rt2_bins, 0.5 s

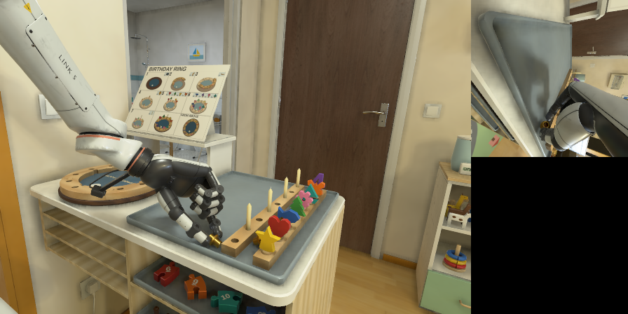R 481 -77 29, -8 -75 -66, 99 -1 -10, 9, tips 21 45 177, 22 88 178, 9 62 106, -14 57 94, -31 56 85. Base. Camera 53 -385 326, 84 49 -24, 51 -86 4

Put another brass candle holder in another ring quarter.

0 127 126 125 128 128 128 238 128 128 128 128 128 128 128 128 128 128 128 128 128 128 128 128 128 128
